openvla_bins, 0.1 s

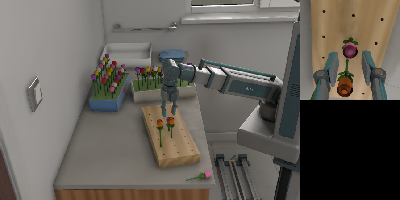R 88 58 1570, 0 83 56, 94 -20 29, 35. Base. Camera 983, -3 -87 -49

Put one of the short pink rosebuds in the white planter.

129 135 131 128 128 128 93 128 128 128
